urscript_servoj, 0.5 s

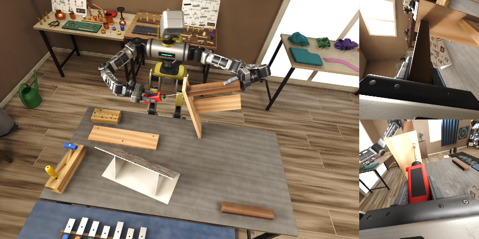R joints 76 33 -62 78 140 -57 116, 528 -4 1089, -1 99 -17, 100 1 2, 42. L joints 99 62 -57 54 136 -93 29, 509 377 1228, 39 -86 -31, -1 34 -94, 36. Torso joints 346. Base. Camera 1331 177 1921, -63 -2 -78, -12 99 8
servoj([1.3290, 0.5841, -1.0866, 1.3662, 2.4443, -0.9881, 2.0312]) # right
rq_move(158) # right
servoj([1.7346, 1.0872, -0.9980, 0.9358, 2.3746, -1.6227, 0.4997]) # left
rq_move(172) # left
set_torso([0.346])
set_base([0.000, 0.000, 0.0000])

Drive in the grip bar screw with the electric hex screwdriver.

servoj([1.3376, 0.5656, -1.0924, 1.3650, 2.4449, -0.9795, 2.0497]) # right
rq_move(182) # right
servoj([1.7250, 1.0823, -0.9950, 0.9459, 2.3877, -1.6187, 0.4903]) # left
rq_move(255) # left
